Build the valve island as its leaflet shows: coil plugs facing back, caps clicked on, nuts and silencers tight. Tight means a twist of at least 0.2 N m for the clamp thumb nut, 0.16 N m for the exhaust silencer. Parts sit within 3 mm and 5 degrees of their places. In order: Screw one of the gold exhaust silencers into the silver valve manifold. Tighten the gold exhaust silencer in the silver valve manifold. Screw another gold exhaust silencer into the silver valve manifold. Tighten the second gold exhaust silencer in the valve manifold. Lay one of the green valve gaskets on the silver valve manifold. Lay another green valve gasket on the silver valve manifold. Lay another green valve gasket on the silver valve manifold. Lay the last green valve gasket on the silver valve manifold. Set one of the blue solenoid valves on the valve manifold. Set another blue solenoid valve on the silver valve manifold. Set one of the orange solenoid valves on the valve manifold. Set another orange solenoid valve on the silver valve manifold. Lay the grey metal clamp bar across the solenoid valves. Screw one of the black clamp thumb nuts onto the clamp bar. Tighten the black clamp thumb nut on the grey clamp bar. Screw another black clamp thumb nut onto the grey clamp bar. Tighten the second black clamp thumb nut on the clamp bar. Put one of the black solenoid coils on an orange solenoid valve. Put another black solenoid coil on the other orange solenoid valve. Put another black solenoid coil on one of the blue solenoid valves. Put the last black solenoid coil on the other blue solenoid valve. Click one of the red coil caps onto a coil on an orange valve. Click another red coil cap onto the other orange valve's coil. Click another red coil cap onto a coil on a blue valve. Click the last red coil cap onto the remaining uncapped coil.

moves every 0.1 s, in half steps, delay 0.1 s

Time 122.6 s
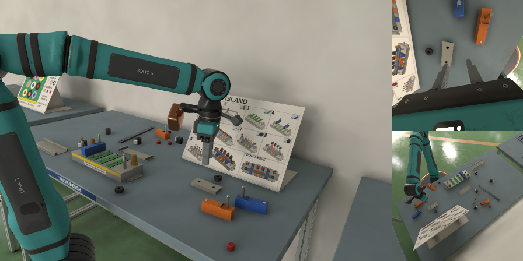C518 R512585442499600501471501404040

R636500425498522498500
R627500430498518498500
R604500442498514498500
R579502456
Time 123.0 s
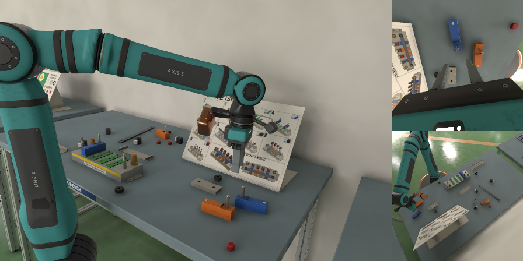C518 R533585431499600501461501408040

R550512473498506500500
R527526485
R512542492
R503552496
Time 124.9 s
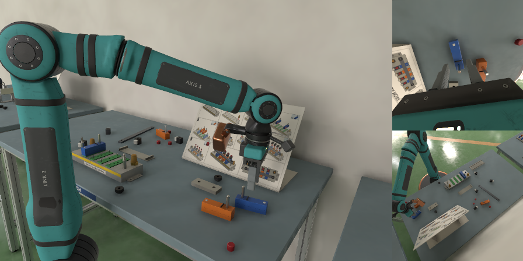C518 R539595427500600500459500409040

R498544500
R498562500
R498570500
R498566500
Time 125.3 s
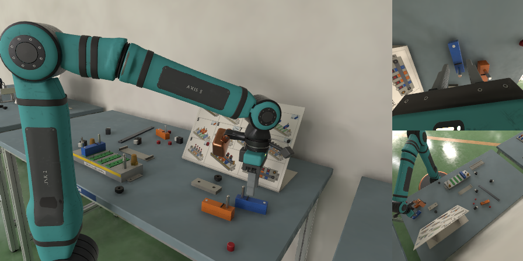C518 R539603427500600500459500409040

R498550500
R498530500
hold
hold
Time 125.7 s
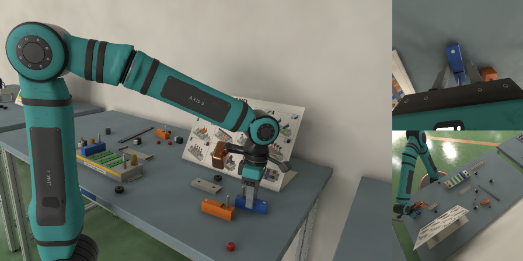C518 R539611427500600500459500409040

hold
R498498500500500500473
hold
hold
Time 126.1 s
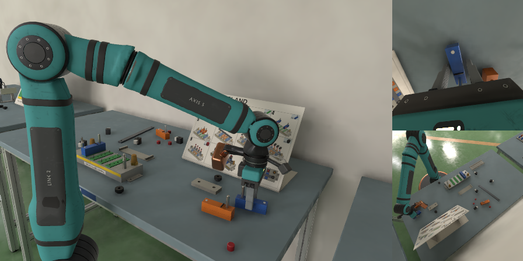C518 R539611427500600500459500409028

hold
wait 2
R498486498
R496468499
R494432501500502500500
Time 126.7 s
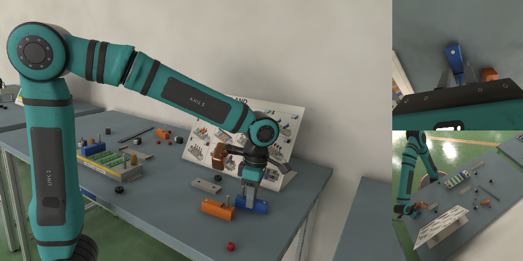C518 R539610427500600500459500409025

R485400505500508500500
R460378517500524500500
R433374531500540500500
R400394547500558500500
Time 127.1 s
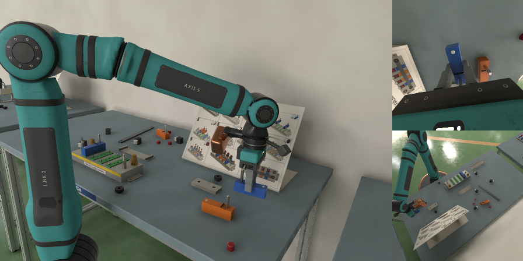C518 R535593429500600500450500414025

R376422557500572500500
R358454564500580500500
R351478568500584500500
R349490570502582500500
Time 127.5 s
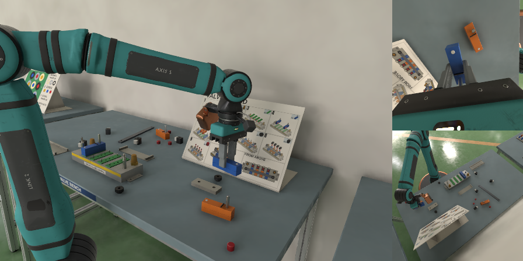C518 R515584439500600499419500441025

R347498570502580500500
R347498570502576500500
R347500570502574500500
R349500570502570500500
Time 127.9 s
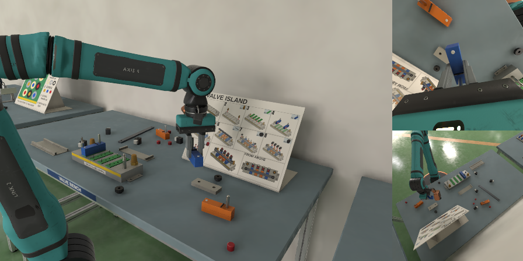C518 R491583451500600499402500481025

R349500568502566500500
R354500565502560500500
R361498562502554500500
R367500559504550503500
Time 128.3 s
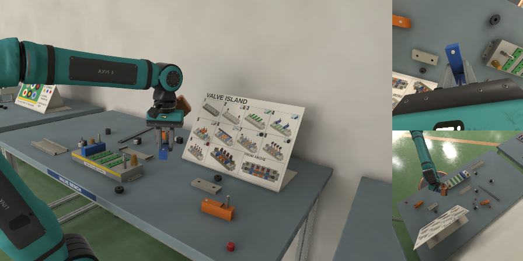C518 R468583462501600499401501516025

R373500558504546503500
R378500557502542502500
R380500557502540502500
R380500557502538502500
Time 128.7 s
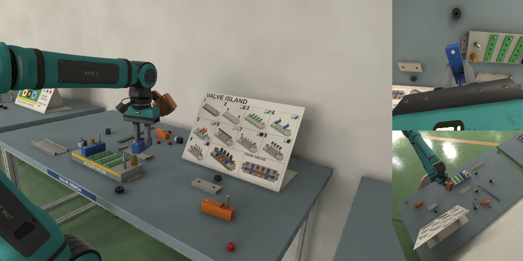C518 R448583471501600499408501539025

R384500554502536502500
R393500550502534502500
R418502538502526502500
R442508526500518502500
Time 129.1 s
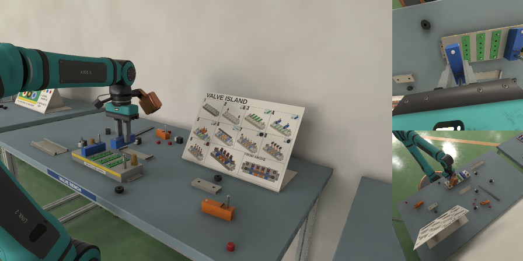C518 R431583480501600500417501556025

R469528515500510502500
R484552507
R493566503
R498566502
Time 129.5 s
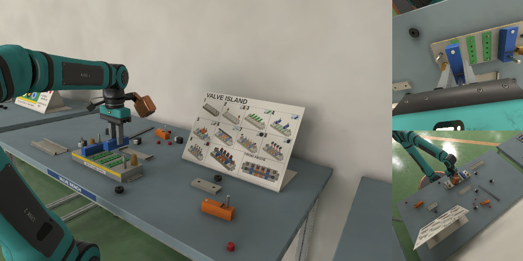C518 R427590482500600500420500559025

R498550500
R500532500
R500516498
hold
